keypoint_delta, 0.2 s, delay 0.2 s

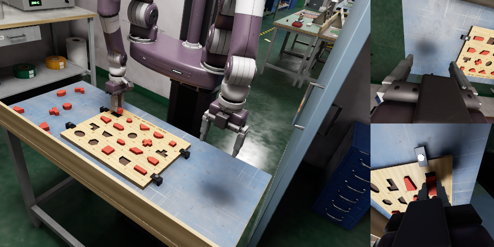R -211 628 999, 2 100 -10, 54 7 84, 23. L 165 447 586, 0 100 -1, -84 0 55, 94. Base. Camera 682, 8 55 83, 99 -15 0

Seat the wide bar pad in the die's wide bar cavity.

R497514498511501520487498482 L500500500 B500500500
